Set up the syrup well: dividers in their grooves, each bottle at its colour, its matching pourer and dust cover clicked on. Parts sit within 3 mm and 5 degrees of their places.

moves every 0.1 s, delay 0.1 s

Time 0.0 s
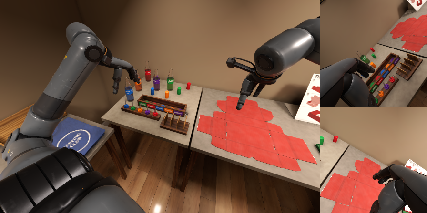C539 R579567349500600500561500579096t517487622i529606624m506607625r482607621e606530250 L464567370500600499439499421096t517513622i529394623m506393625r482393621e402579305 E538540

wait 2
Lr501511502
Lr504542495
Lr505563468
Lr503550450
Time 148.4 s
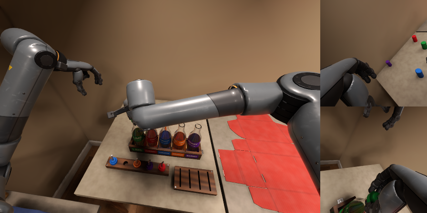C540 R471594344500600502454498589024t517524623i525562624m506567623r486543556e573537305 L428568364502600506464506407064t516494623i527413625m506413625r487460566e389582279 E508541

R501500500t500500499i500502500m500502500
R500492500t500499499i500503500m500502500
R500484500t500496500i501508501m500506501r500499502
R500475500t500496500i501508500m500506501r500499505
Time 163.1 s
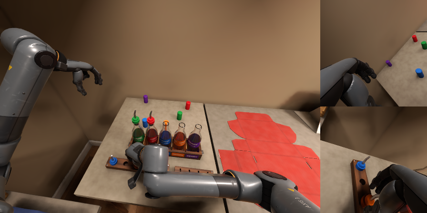C540 R474634315496600504430495571039t516519624i526574625m506574625r487540566e582602279 L428568364502600506463506407064t516494623i527413625m506413625r487460566e389582279 E508541

R500507499
R500502499
Rt501506500i500495500m500495500
hold
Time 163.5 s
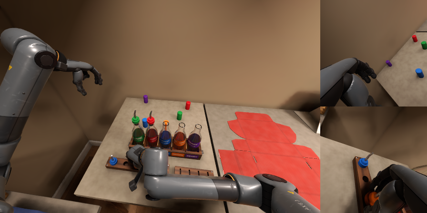C540 R474636315496600504430494571038t516520624i526574625m506574625r487540566e581603278 L428568364502600506464506407064t516494623i527413625m506413625r487460566e389582279 E508541

Rt501506500i499495500m500494500
Rt501506500i499495500m500494500
Rt501507500i499495500m500499500
Rt501507499i499494499
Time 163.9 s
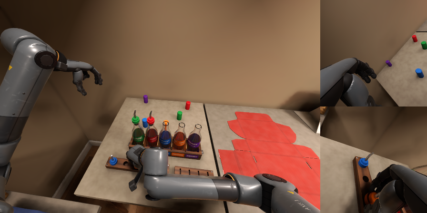C540 R474636314496600504430494571029t516523624i525567625m506568625r487540566e581603279 L428568364502600506463506407064t516494623i527413625m506413625r487460566e389582279 E508541

Rt501506499i500498500m500497499
Rt501510498i500497499m500493498r500501498
Rt501515496i500494498m500491497r500500497
Rt501515496r500500497
Rt501516496i499493498m500491497r500500497
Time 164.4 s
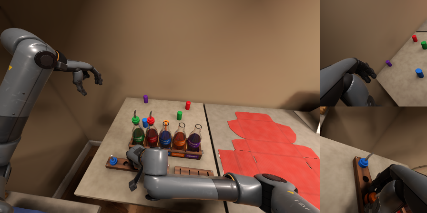C540 R474636314496600504430494571026t516524624i525565625m506567625r487540564e581603278 L428568364502600506463506407064t516494623i527413625m506413625r487460566e389582279 E508541

Rr500500497
Rr500500497
hold
Rr500501497
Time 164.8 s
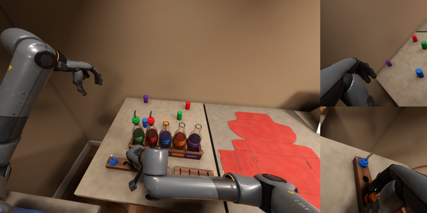C540 R474636314496600504430494571026t516524624i525565624m506567625r487540560e581603278 L428568364502600506463506407064t516494623i527413625m506413625r487460566e389582279 E508541

R500497501
R500488501
R500476500r500501498
R501466500e499489512
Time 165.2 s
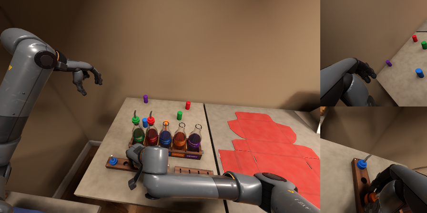C541 R474631314496600504430494571026t516524624i525565624m506567625r487542557e581602280 L428568364502600506463506407064t516494623i527413625m506413625r487460566e389581279 E508541

R503458501e499486515
R506453503e500484515
R511451505
R517452508
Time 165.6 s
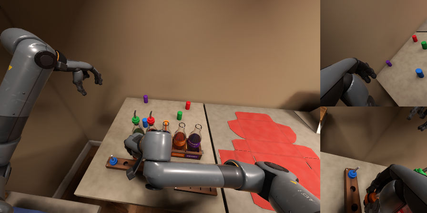C540 R476614316496600504430494571026t516524624i525565624m506567625r487542556e581597285 L428568364502600506464506407064t516494623i527413625m506413625r487460566e389582279 E508541

R524455511
R529459514
R534465516
R538471518
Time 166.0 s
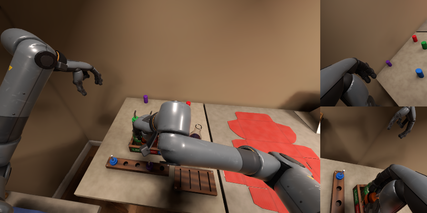C540 R489593322496600504430494571026t516524624i525565624m506567625r487542556e588588288 L428568364502600506463506407064t516494623i527413625m506413625r487460566e389582279 E508541

R542476520499500499500
R543480521
R544483521
R544485521
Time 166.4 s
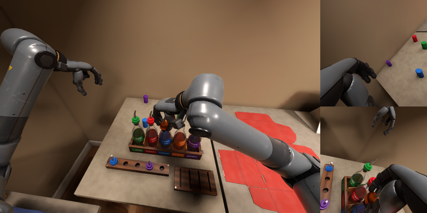C540 R508583331496600503430495571026t516524624i525565624m506567625r487542556e599584283 L428568364502600506463506407064t516494623i527413625m506413625r487460566e389582279 E508541

R539490518
R530497514
R519504510
R508511504
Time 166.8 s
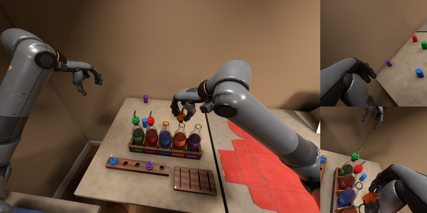C540 R522581338496600503430495571026t516524624i525565624m506567625r487542556e605582278 L428568364502600506463506407064t516494623i527413625m506413625r487460566e389582279 E508541

R502512501
hold
hold
R500500500
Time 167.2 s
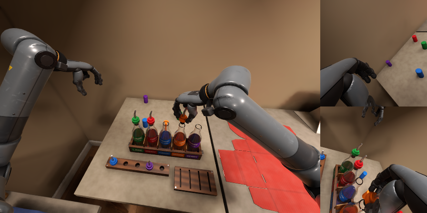C540 R522585338497600503430495571026t516524624i525565624m506567625r487542556e606584276 L428568364502600506463506407064t516494623i527413625m506413625r487460566e389582279 E508541

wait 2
R499505499499500498500
R499509499
R500510500499500499500
R500509500
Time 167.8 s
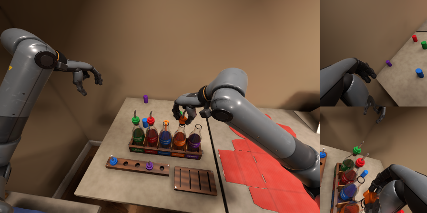C540 R522587338499600502430497571026t516524624i525565624m506567625r487542556e606584276 L428568364502600506463506407064t516494623i527413625m506413625r487460566e389582279 E508541

R500505500
hold
hold
R500506500t503525493i499489497m500487496r500500501
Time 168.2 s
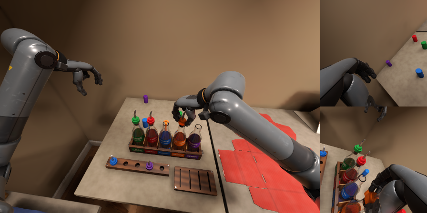C540 R522589338499600502430498571026t516524624i525565624m506567625r487542556e606585275 L428568364502600506463506407064t516494623i527413625m506413625r487460566e389582279 E508541

R500511500t505537485i499482494m500482492
R500512499t505539483i498481493m500480491
R500512499t504536486i499483494m500481492r500501500
R500512500t503529490i499487496m500485494r500501499
